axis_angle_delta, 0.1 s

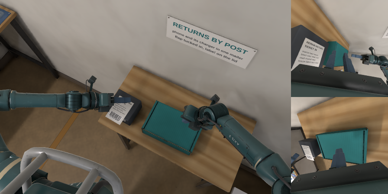R 485 -142 138, 6 40 -92, 0 -92 -40, 0. L 471 109 158, 50 -73 -47, -6 -58 82, 24. Base. Camera 166 -141 1055, 35 19 -92, 38 -93 -4

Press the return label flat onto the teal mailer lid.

right position: 0.0 0.0 0.0
left position: -3.7 1.3 -1.1; rotation: -0.93 0.29 0.21 7.8; gripper: 2.7
base: 0.0 0.0 0.0
